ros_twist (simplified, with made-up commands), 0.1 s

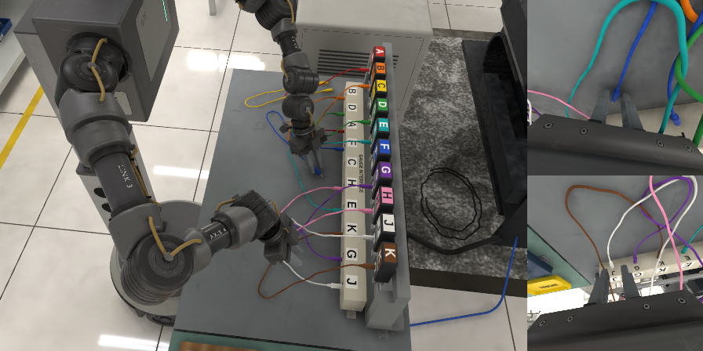R 508 -357 137, 50 0 -86, 1 100 0, 22. L 549 18 19, 34 -36 -87, 73 69 0, 22. Base. Camera 473 -879 1178, -6 59 -81, 99 11 1

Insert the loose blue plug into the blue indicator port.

right_twist: {linear: {x: 0.000, y: 0.000, z: 0.000}, angular: {x: 0.00, y: 0.00, z: 0.00}}
right_gripper: {position: 0.022}
left_twist: {linear: {x: 0.008, y: -0.004, z: 0.004}, angular: {x: 0.00, y: 0.00, z: 0.00}}
left_gripper: {position: 0.022}
cmd_vel: {linear: {x: 0.000, y: 0.000}, angular: {z: 0.00}}
